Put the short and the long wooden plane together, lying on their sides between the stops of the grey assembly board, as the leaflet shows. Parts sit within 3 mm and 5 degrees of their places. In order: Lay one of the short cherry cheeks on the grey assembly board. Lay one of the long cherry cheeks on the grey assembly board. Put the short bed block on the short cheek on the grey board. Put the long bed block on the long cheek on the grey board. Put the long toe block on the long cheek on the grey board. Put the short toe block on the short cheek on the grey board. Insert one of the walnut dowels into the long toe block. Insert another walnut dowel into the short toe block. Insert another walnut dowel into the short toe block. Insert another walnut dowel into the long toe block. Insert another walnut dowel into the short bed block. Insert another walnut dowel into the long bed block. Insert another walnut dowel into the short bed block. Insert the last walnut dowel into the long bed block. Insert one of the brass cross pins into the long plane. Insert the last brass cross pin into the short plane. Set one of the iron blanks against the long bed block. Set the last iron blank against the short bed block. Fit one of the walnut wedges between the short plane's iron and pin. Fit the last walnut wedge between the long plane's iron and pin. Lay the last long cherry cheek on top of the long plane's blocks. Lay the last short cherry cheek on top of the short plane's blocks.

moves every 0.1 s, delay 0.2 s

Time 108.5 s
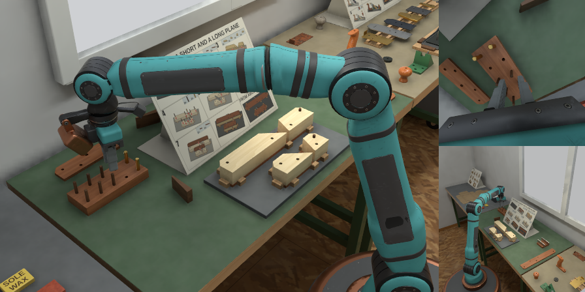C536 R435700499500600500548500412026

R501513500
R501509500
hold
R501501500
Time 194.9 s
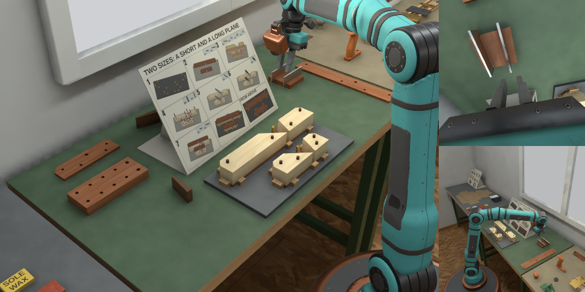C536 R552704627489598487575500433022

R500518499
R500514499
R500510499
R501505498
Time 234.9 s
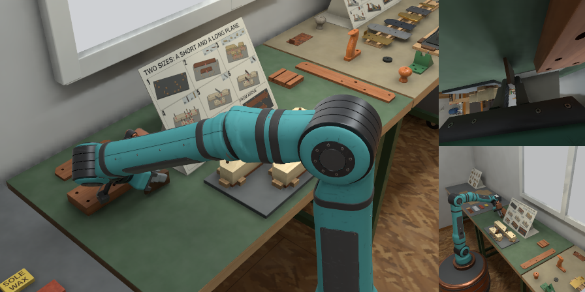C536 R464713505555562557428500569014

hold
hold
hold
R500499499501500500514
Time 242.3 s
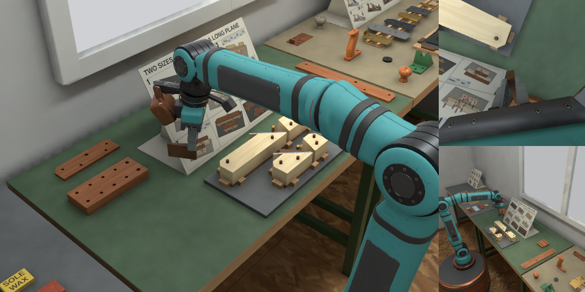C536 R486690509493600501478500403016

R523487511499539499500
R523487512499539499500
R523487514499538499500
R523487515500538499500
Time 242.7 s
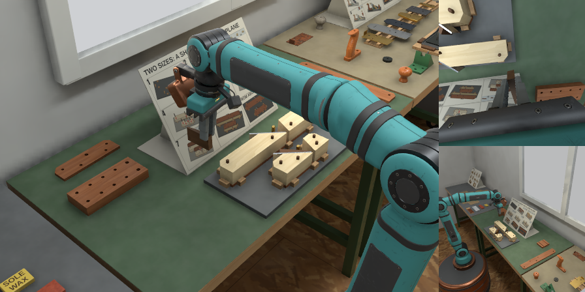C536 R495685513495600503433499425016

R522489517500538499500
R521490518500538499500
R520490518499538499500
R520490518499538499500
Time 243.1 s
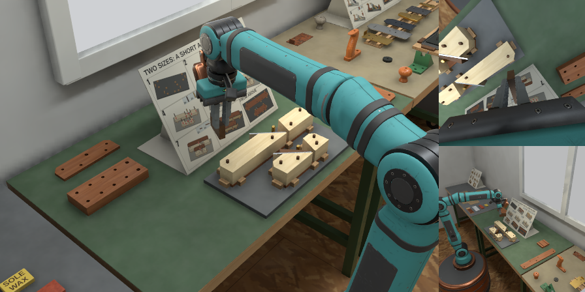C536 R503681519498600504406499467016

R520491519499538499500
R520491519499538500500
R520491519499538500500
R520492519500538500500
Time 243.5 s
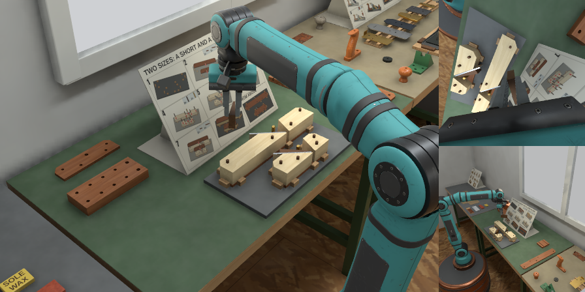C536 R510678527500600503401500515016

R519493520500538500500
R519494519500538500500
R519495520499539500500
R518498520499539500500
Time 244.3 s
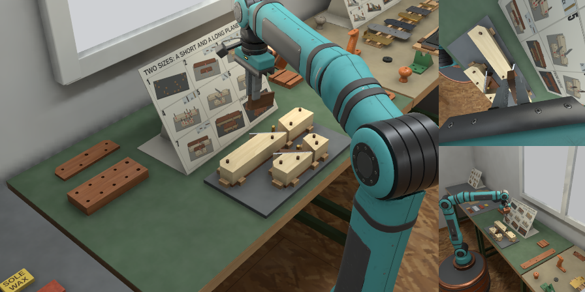C536 R524677542501600500460500592016

R505533504501520500500
R502525501501510500500
R501512499
R501504499
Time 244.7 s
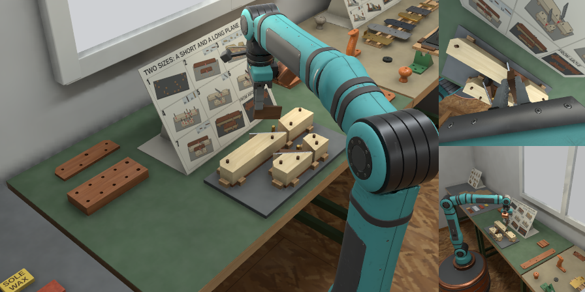C536 R526689545501600500493500600016

hold
hold
R501502499500501501500
R501505499500502501500
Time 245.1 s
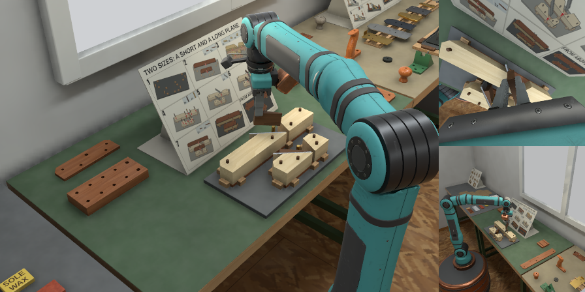C536 R527691545501600500494500600016

R501507499
R500507499500501500500
R500507498
R501507498
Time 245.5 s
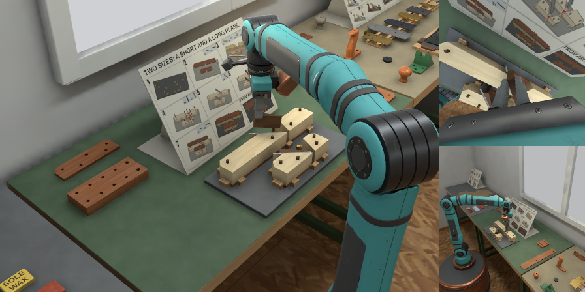C536 R527693545500600500496500600016

R501508498
R501509499
R502512499
R504514499
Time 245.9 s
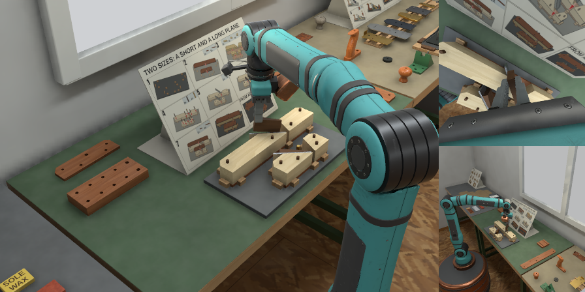C536 R526697545500600500496500600016

R506515499
R506514499
R504510499
R503507498
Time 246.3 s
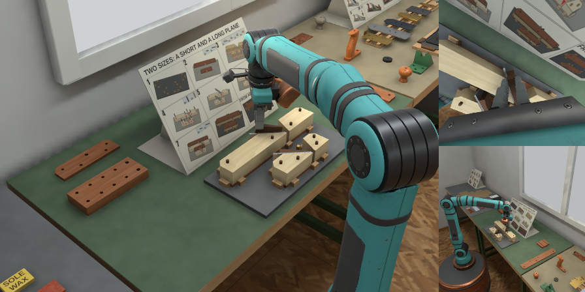C536 R528703545500600500496500600016

R501503499
R501501499
hold
hold
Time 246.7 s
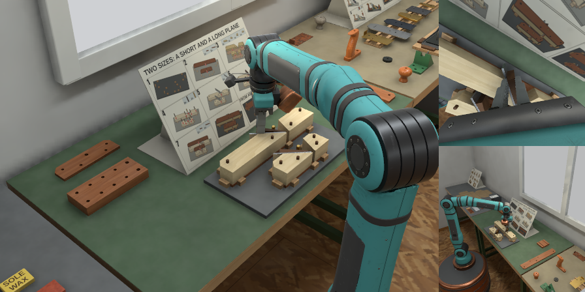C536 R528705545500600500496500600016

R501499499
hold
hold
R501499499500500500510
R500499499500500500507
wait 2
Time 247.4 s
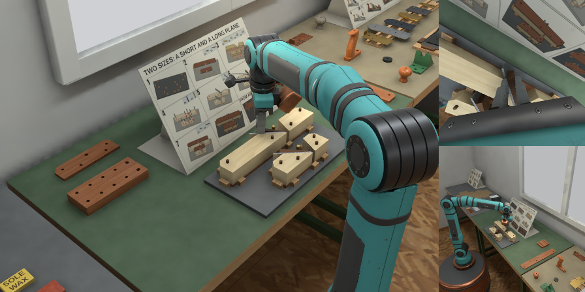C536 R529705545500600500496500600026

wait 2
R503490501
R507481505500501500500
R516477515500502500500
R525480525500504500500
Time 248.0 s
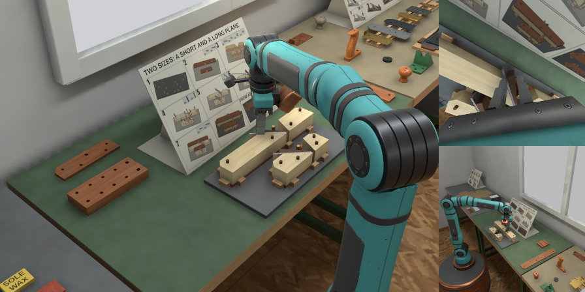C536 R529704546500600500496500600023

R534487536500507500500
R539493542500510500540
R542497546500512500540
R543499547500512500540
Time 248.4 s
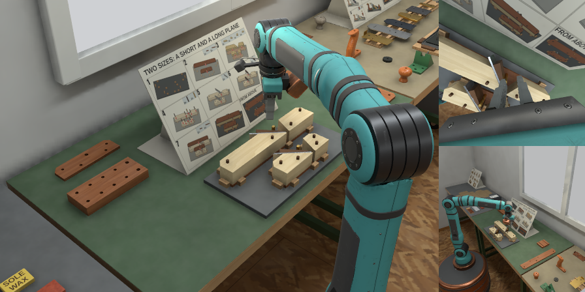C536 R538697556500600499503501600023

R544499546501512500536
R544499546501512499500
R543499546501513499500
R543499546500513499500
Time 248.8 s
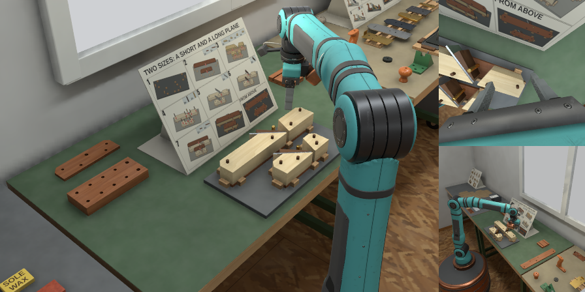C536 R554697574499600499518501598084

R543499546500513500500
R544499546501513500500
R543500546501513500500
R543500546501512499500
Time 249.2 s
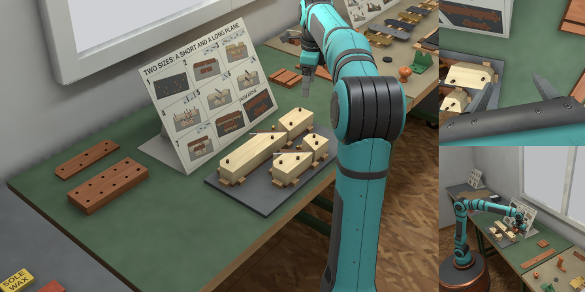C536 R570697591499600499534501594084

R543499546500512499500
R543499546500512499500
R543500546500513500500
R543502545501513500500
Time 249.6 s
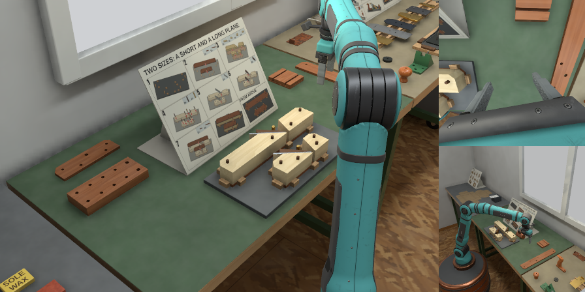C536 R586697609500600499549501587084

R541507544501512500500
R539512541501510500500
R531520534500507500500
R525525525500505499500
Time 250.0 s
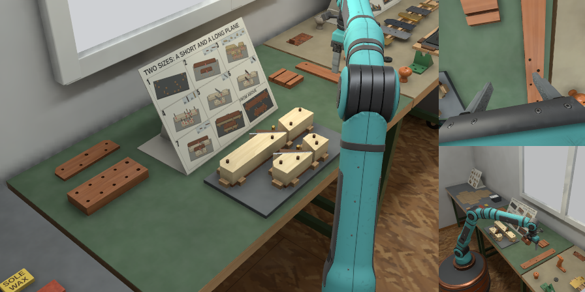C536 R601699626499600500562501578084

R514526514
R507521506
R502512501501500500500
hold
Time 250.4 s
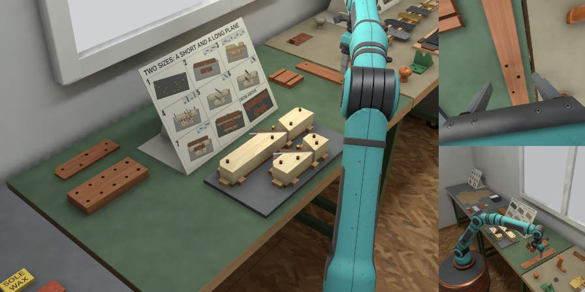C536 R609708635500600499567501575084

R501500499
hold
hold
R500505499
R500511499
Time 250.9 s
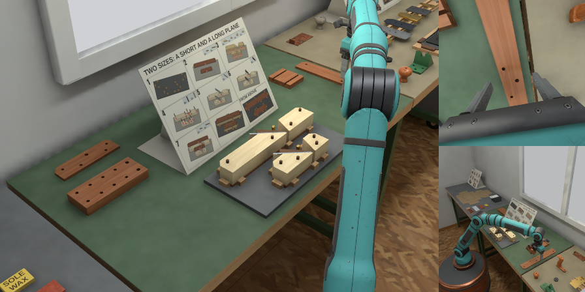C536 R610710635500600500567500575084

R499517498
R500517498
R500516498
R500512499
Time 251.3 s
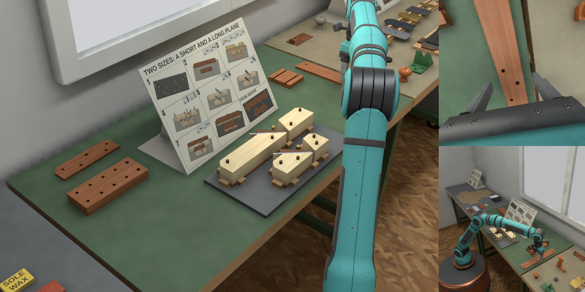C536 R609715635500600500567500575084

R500508499
R501505499
hold
hold
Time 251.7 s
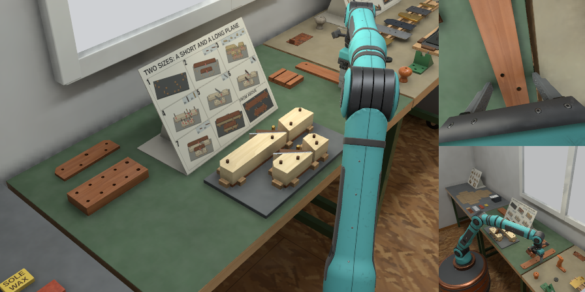C536 R609720635500600500567500575084

R500498499
R500498499500500500460
R500498499500500500460
R501499499500500500460
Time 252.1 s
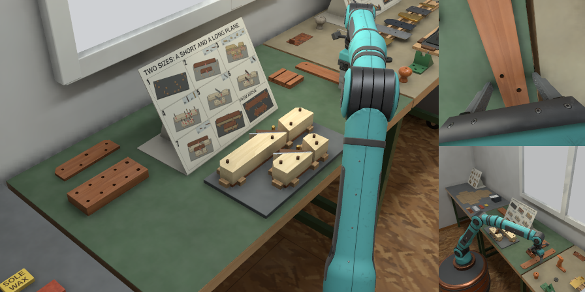C536 R609721635500600500567500575080

R501499499500500500490
R501499499500500500490
R501499499500500500490
hold
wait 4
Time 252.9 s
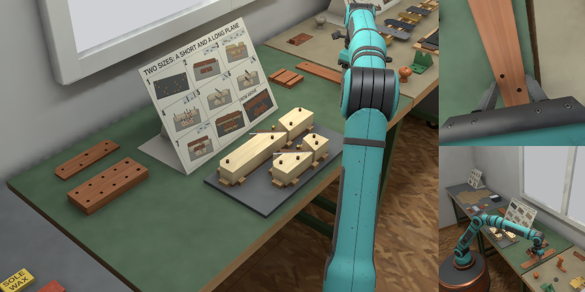C536 R609720635500600500567500575055

R500489496
R498479492500499500500
R494469478500495500500
R489467465501491500500
R486467453501486501500
R485470449500482501500
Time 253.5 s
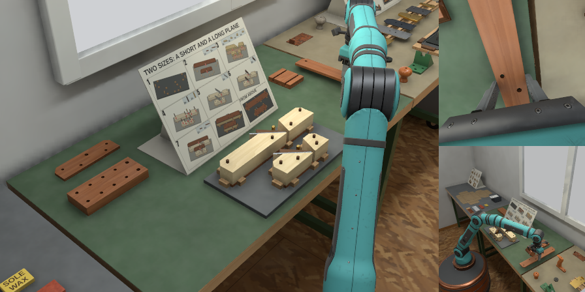C536 R608714631500600500564500577055

R485474450499479500500
R484476451500478500500
R482477452500478500500
R480477451500478500500
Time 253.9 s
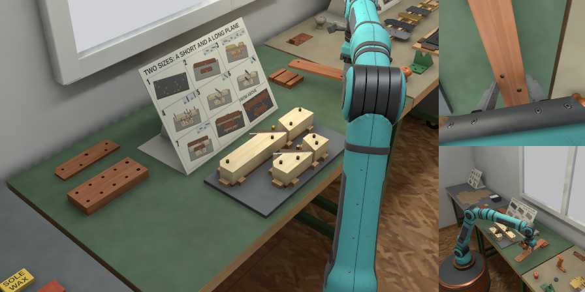C536 R602703613500600500544500590055

R478478453500478500500
R475479454500478500500
R472481455500478501500
R469483456499478500500
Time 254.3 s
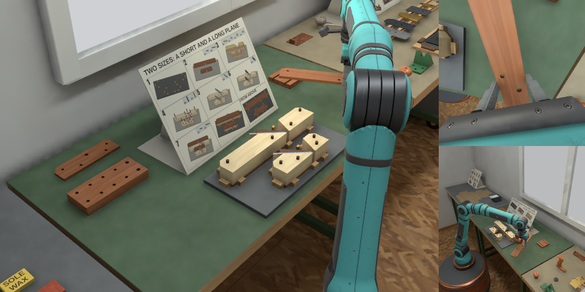C536 R594695595500600501516499599055

R466485458499478500500
R463488460500478500500
R462491461500479501500
R461494461500479501500
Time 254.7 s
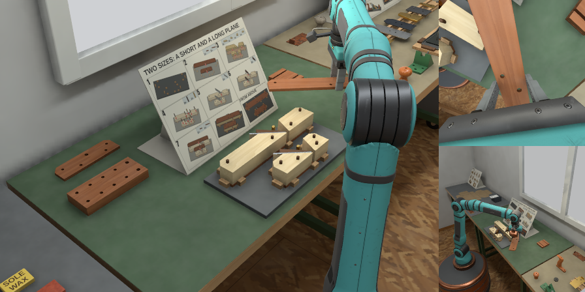C536 R582690579501600500487500599055

R460498462500478501500
R459501463500478501500
R458504464500478501500
R457506465500478500500
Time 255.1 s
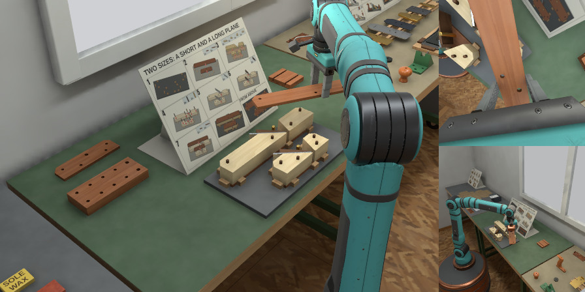C536 R567689565500600500460500592055

R456508465500478500500
R455509465500480501500
R457513466500484501500
R461516469499488501500
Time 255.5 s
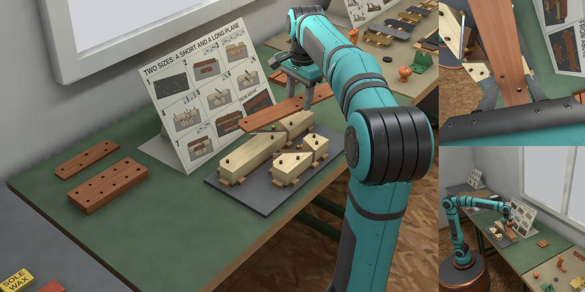C536 R550692552501600501436500577055

R473519478499493501500
R485518488
R495512495
hold
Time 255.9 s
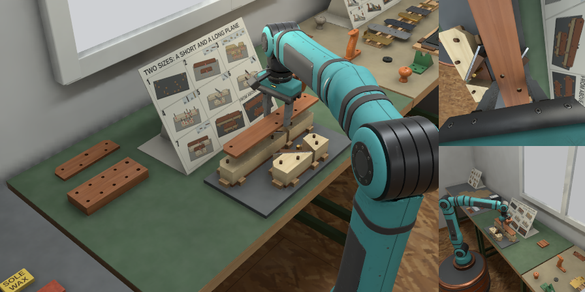C536 R537698543500600500425500566055

hold
hold
R501500499
R501502499
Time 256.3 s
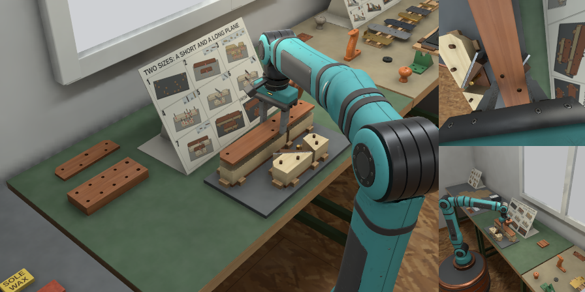C536 R537701542500600500425500567055

R501504499
R501504499
R500503499
R500502499
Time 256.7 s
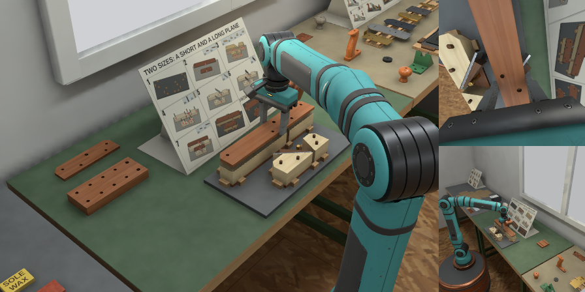C536 R537702542500600500425500567055

R501502499
R501503499
R501504499
R500504499
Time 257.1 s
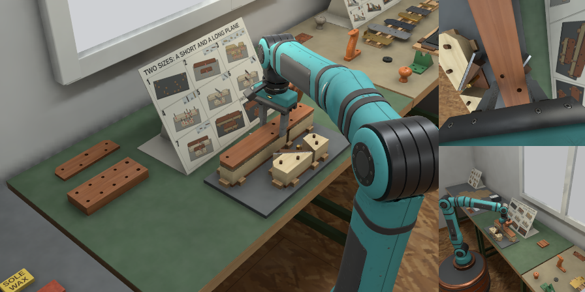C536 R537704542500600500425500567055

R501502499
hold
hold
R500500499500500500512
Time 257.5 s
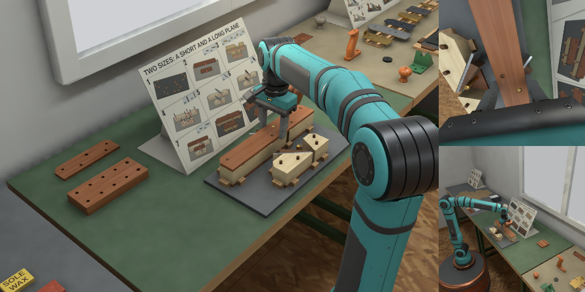C536 R537705542500600500425500567055

hold
hold
hold
hold
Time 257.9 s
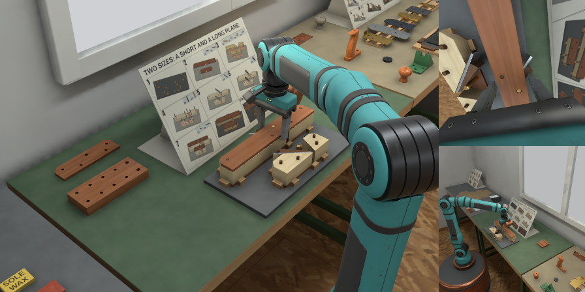C536 R536706542500600500425500567067

hold
R501490498
R498481497
R490475492
R478476486
R465481478
R455485473
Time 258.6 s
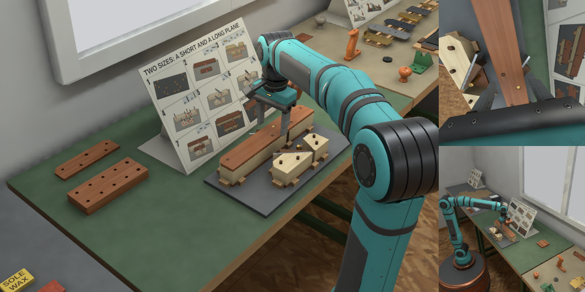C536 R534699540500600500425500567067

R450488470
R449488469500500501517
R449489468
R448490468
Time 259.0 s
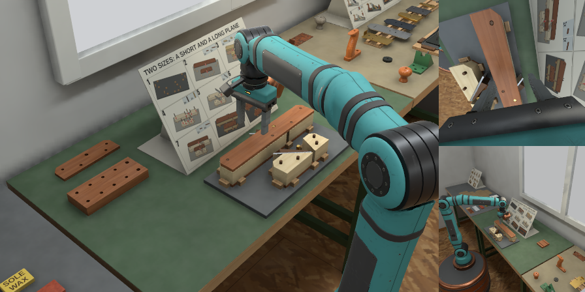C536 R518694531501600500425500567067

R447490469
R447490469
R447490470
R447491470
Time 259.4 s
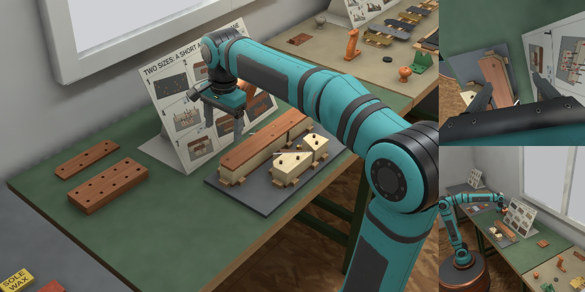C536 R498690520500600501425500567084

R446493471
R445493473
R444495475
R443497478
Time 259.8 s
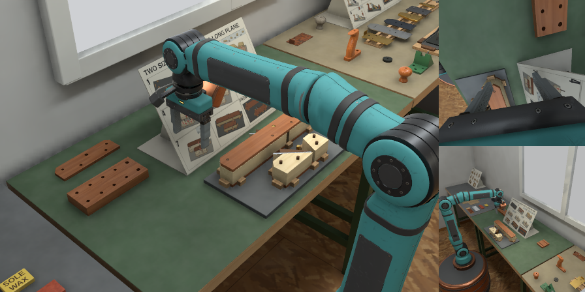C536 R478687509500600501425500567084

R443500483
R442504491
R442509501
R443513510
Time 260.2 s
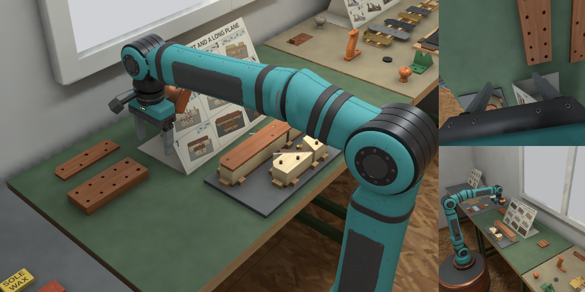C536 R457687502500600501425500567084

R445515519500499500500
R448516525
R451518529500499501500
R454519532500499501500
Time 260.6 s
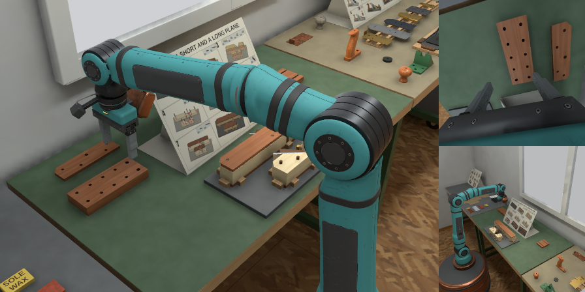C536 R436692506501600500425500566084

R455519534500499501500
R456519534500499501500
R460521531500499501500
R467523526
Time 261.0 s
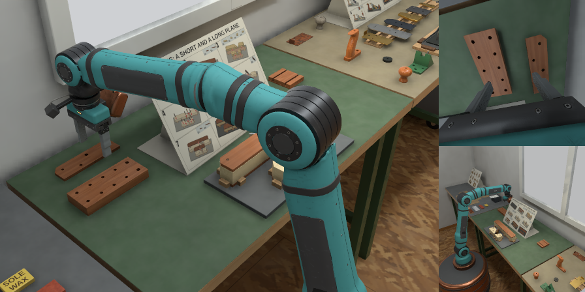C536 R418699519501600500424500565084

R478523517
R489519508
R498511502
hold
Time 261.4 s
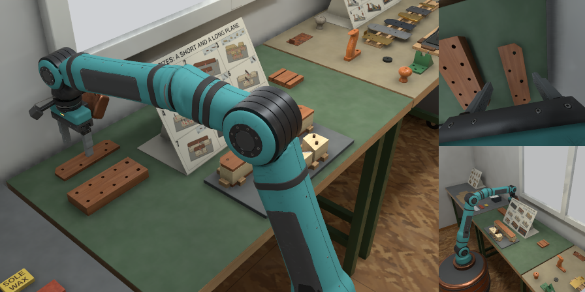C536 R406708528500600500424500564084

hold
hold
R500505499
R500511499
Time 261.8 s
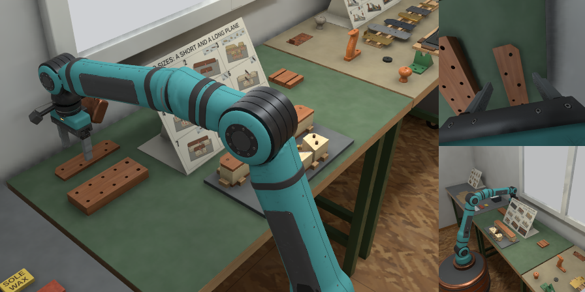C536 R406710528500600500424500565084

R500517499
R500518499
R500516498
R500513498
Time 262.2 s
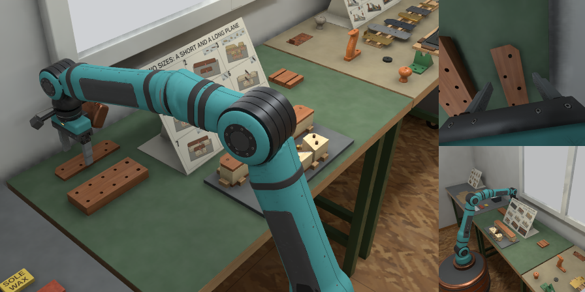C536 R406716528500600500424500565084

R501508499
R501504499
R501501499
hold
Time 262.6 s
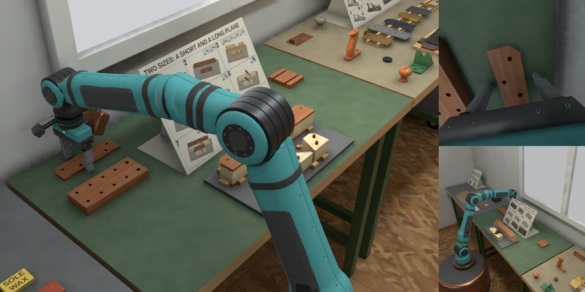C536 R406720528500600500424500565084

R501499499500500500460
R501498499500500500460
R501498499500500500460
R501498499501500500460
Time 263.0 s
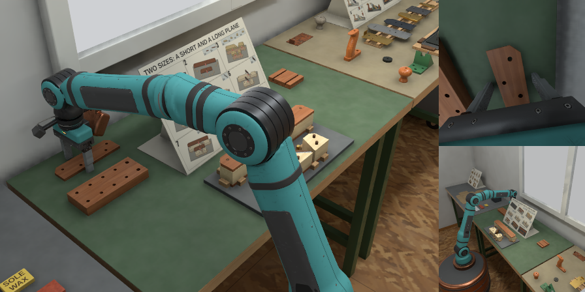C536 R406720528500600500424500565059

R501498499501500500490
R500498499500500500490
R500499499500500500490
hold
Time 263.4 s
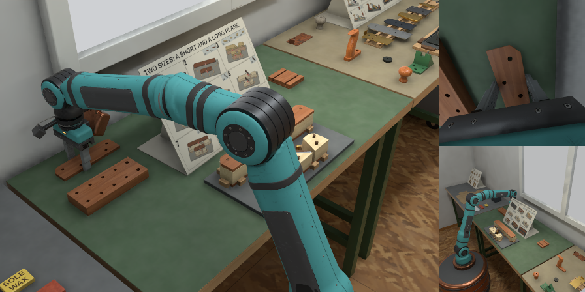C536 R406720528500600500424500565056

hold
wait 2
R502489498
R505479494
R515469484
